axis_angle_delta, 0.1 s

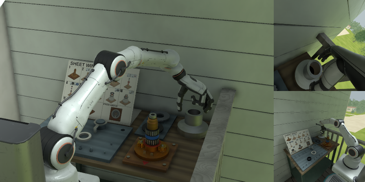R 785 -341 137, 0 0 -100, 33 -94 0, 104, tips 21 4 177, 34 129 178, 9 129 178, -14 57 94, -30 55 84. Base. Camera -803 -580 952, 86 29 -42, 32 -95 1

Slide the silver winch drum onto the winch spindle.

position: 1.0 -0.4 -2.5; rotation: -0.57 -0.82 0.02 1.0; gripper: 10.4; thumb: 0.0 0.0 0.0; index: 0.0 0.0 0.0; ring: 0.0 0.0 0.0; little: 0.0 0.0 0.0
base: 0.0 0.0 0.0
